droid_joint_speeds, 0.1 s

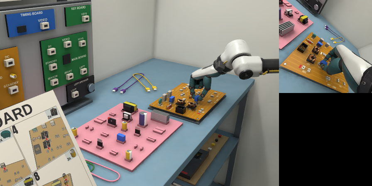R joints -18 44 113 12 -58 48, 393 -440 49, 6 -3 -100, 92 -39 7, 0, tips 16 37 124, 16 59 125, 7 45 63, -10 43 56, -22 42 51. Torso joints 382. Base. Camera 420 589 489, 17 -90 -40, -98 -20 3

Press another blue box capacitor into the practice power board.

[0.01, -0.03, -0.03, -0.01, 0.02, -0.03, 1.00, 0.000, 0.000, 0.000, 0.000, 0.000, 0.000, 0.000, 0.000, 0.000, 0.000, 0.000, 0.000, 0.000, 0.000, 0.000, 0.000, 0.000, 0.000, 0.00]
